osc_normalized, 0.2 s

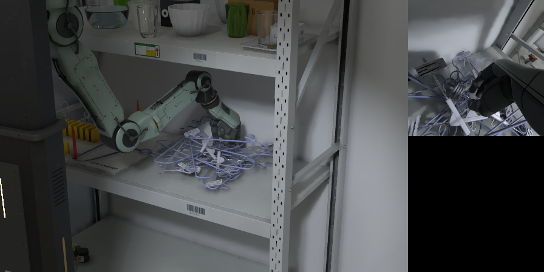R 678 -210 102, 19 30 -93, 42 -89 -20, 14, tips 19 39 149, 31 73 150, 8 73 149, -14 49 80. Base. Camera -1274 -1101 901, 84 41 -35, 44 -90 -1

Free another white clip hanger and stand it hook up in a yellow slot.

[0.020, 0.030, -0.103, -0.002, 0.012, 0.013, 0.75, 0.000, 0.000, 0.000, 0.000, 0.000, 0.000, 0.000, 0.000, 0.000, 0.000, 0.000, 0.000, 0.000, 0.000, 0.000]
